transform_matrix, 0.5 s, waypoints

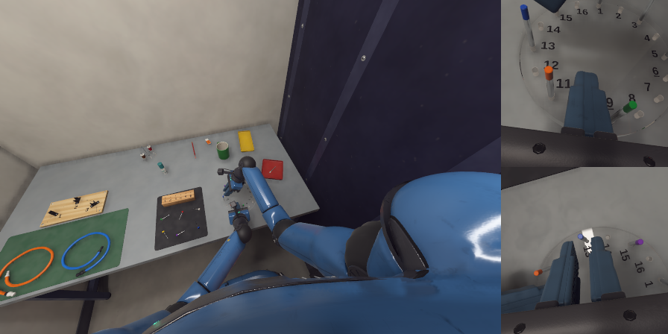R 552 -31 98, 4 50 -86, 100 -8 0, 16. L 491 -67 38, 82 -7 -56, -8 -100 0, 0. Base. Head -17 52. Camera 100 -21 856, 59 -18 -78, -29 -96 0
right matrix: 0.070 0.997 0.039 0.552 0.862 -0.080 0.501 -0.031 0.502 -0.002 -0.865 0.098; gripper: 0.016
left matrix: 0.560 -0.079 0.825 0.491 -0.041 -0.997 -0.068 -0.067 0.828 0.005 -0.561 0.038; gripper: 0.000
base: 0.000 0.000 0.000
head: -0.298 0.903

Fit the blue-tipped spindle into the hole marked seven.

right matrix: 0.070 0.997 0.038 0.550 0.860 -0.079 0.504 -0.022 0.505 -0.003 -0.863 0.094
left matrix: 0.573 -0.081 0.816 0.490 -0.046 -0.997 -0.066 -0.066 0.818 0.001 -0.575 0.031
base: 0.001 0.000 0.001
